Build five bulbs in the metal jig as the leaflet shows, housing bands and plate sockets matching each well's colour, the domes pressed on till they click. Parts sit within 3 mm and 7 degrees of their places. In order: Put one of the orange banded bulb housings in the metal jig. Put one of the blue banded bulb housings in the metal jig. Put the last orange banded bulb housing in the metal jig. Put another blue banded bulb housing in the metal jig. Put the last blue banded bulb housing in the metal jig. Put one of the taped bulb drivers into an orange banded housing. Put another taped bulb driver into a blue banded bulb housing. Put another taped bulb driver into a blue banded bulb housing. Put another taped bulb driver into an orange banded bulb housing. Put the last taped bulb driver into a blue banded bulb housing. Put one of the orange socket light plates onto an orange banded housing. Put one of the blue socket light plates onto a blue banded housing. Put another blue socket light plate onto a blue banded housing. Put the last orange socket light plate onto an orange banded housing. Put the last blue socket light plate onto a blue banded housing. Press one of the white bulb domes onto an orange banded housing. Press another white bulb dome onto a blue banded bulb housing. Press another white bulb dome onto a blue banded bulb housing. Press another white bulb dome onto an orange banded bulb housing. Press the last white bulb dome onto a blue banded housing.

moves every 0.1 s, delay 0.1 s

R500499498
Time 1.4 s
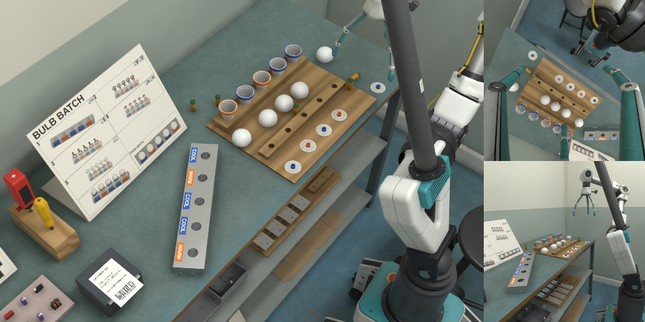C552 R583799576500600500444500417175t500404700i583548700m417548700e667756587

B502504500
B509513500
B517526500
B524537500
B529545500
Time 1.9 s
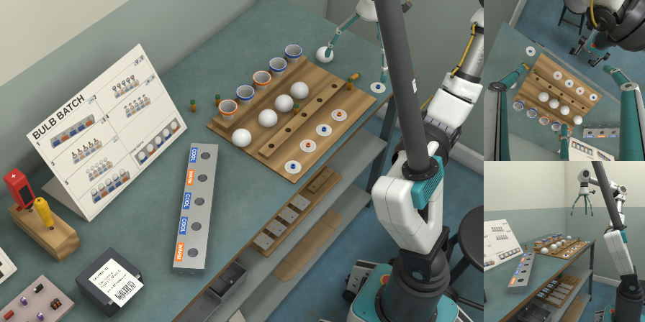C552 R573799572500600499444499417175t500404700i583548700m417548700e655755581

B532549499
B532548499
B529542500
B524534500
B516523500
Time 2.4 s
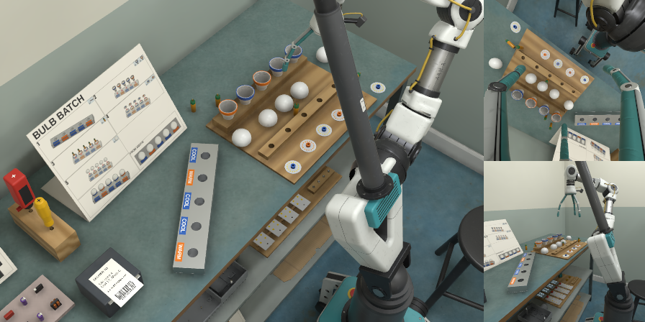C552 R545798559500600500444500417175t500404700i583548700m417548700e630756571

B507511500
hold
hold
hold
hold
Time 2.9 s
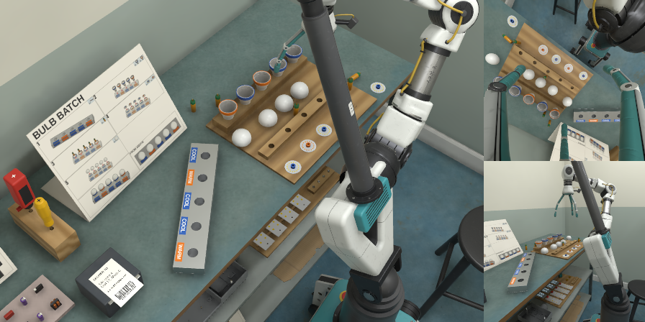C552 R544799560500600499444499417175t500404700i583548700m417548700e628757570

hold
hold
hold
hold
hold
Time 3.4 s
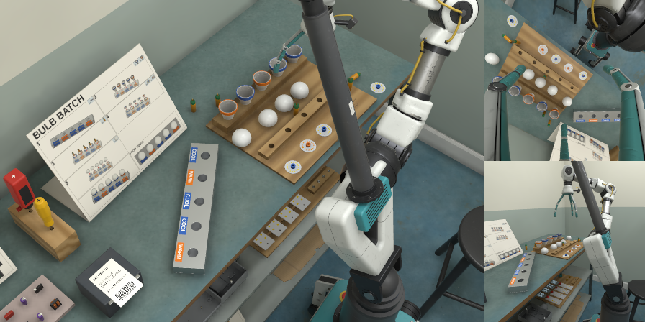C552 R543799559500600500444500417175t500404700i583548700m417548700e627756569

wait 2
R500500499
Re501497503
Re502493503
R500499498e503490502
Re503488502
Re504487502
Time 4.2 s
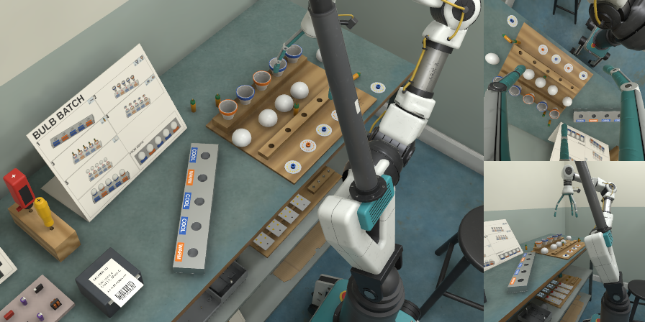C552 R543799559500600500444500417175t500404700i583548700m417548700e628753569

Re505485502
Re505483502
R500500498e505481502
Re505479502
R500500499e505478502
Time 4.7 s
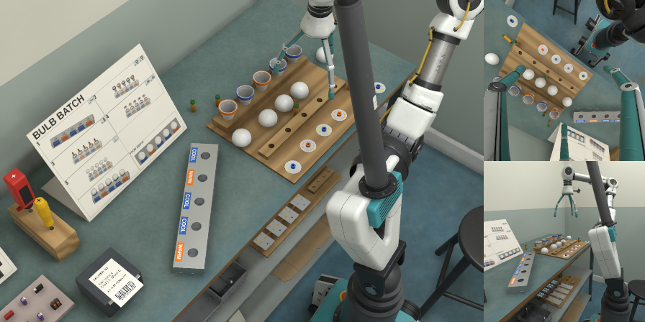C552 R543799559500600500444500417175t500404700i583548700m417548700e630744569

Re505478502
Re504478503
Re504477503
Re503476502
Re503476502
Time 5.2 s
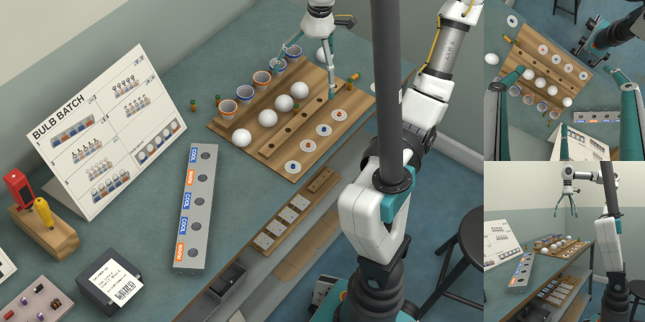C552 R543799559500600499444500417175t500404700i583548700m417548700e632733569

Re502477502
R500499498e502478503
R501499498e502478503
Re501478503
Re501478503
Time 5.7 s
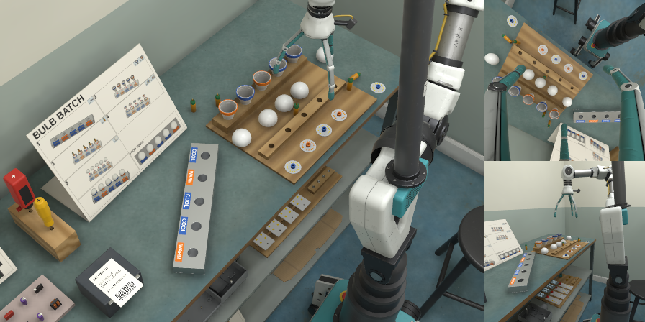C552 R543799559500600500444500417175t500404700i583548700m417548700e632722569

Re500478504
R500498498e499479504
Re500483504
Re500486503
Re500490503
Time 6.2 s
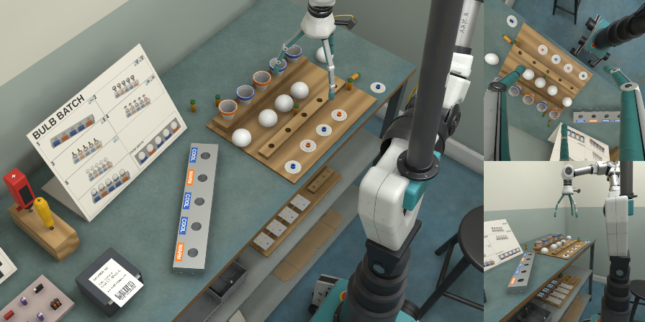C552 R543799558500600499444500417175t500404700i583548700m417548700e631713569

R500498499e501492503
Re501494503
hold
hold
hold
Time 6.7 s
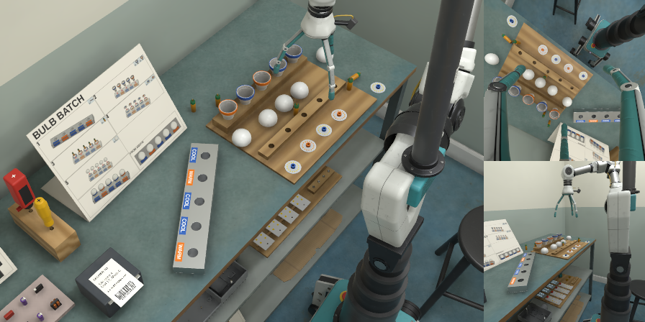C552 R543799559500600500444500417175t500404700i583548700m417548700e630710570

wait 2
R501497500
R502496504500501501500
R504494509500502502500
R507492513500504503500
R509491518501505504500e522508502
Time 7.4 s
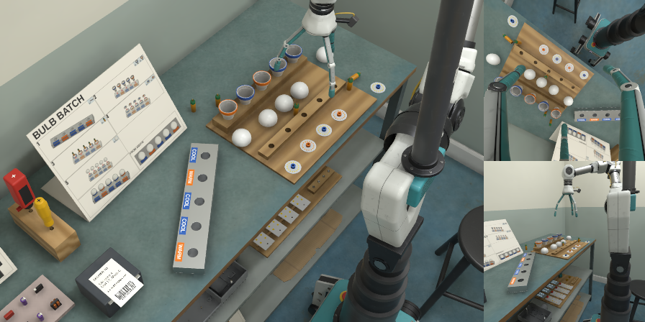C552 R544798562498600499443498418175t500404700i583548700m417548700e634711570

R511491522501505504500e526510502
R514490526500506505500e529513502
R517490530500507506500e533518503
R520490533499508506500e536522504
R522492534499508507500e537526505
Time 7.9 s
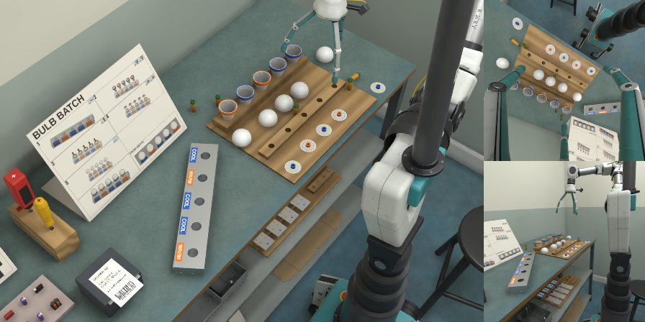C552 R550794574490599499435493424175t500404700i583548700m417548700e646717571

R523494535498508507500e537530506
R525498536498508507500e537534506
R526501536497507507500e536539507
R525505534496506508500
R523510532495506508500
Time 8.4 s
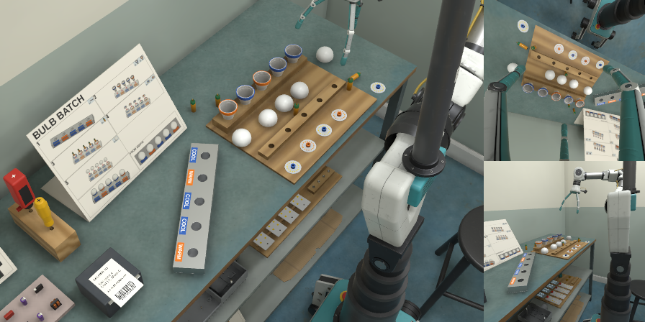C552 R559794590478598496429481432175t500404700i583548700m417548700e662732574

R521516530495505507500
R517521527494503507500e520553514
R511525523494501506500e514557517
R505528519493499506500e508559519
R498531515493498505500e500557520
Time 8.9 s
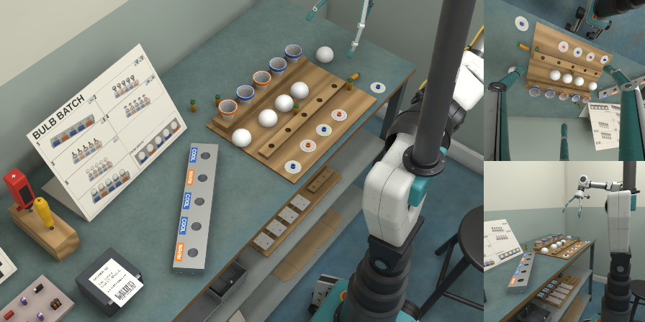C552 R565803601467594488429467438175t500404700i583548700m417548700e670754580

R491532511494496504500e491555522
R483533507494494503500e484551523
R476532503495492502500e476547525
R471530499496490501500e470540524
R466527496498489500500e465535524
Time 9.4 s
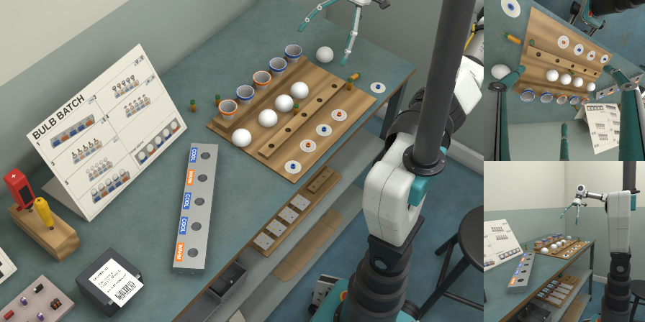C552 R558817604464590476437457435175t500404700i583548700m417548700e663776590

R463524493499487499500e461528523
R460520491501487499500e457521522
R459515489502486498500e455513520
R459511488504486497500e452505519
R460507489506486496500e453501516
